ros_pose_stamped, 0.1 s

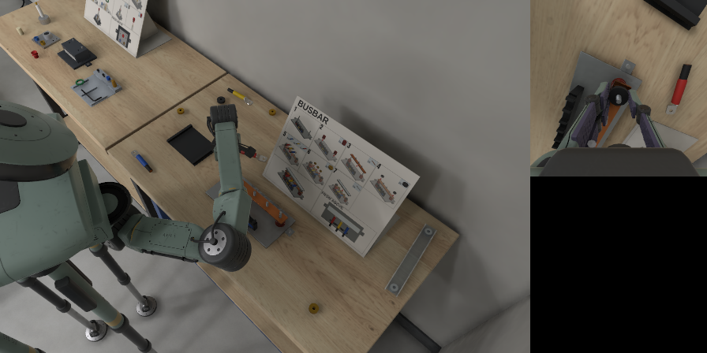R 589 80 64, 0 0 -100, 70 71 0, 30. Base. Camera 368 -636 1086, 25 52 -82, 90 -43 0
pose: {position: {x: 0.5887, y: 0.0796, z: 0.0642}, orientation: {x: 0.381, y: 0.925, z: -0.002, w: 0.002}}
gripper: {position: 0.0296}
base: {forward: 0.0000, left: 0.0000, turn_left: 0.000}

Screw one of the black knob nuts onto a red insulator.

pose: {position: {x: 0.5879, y: 0.0803, z: 0.0654}, orientation: {x: 0.395, y: 0.919, z: -0.002, w: 0.000}}
gripper: {position: 0.0194}
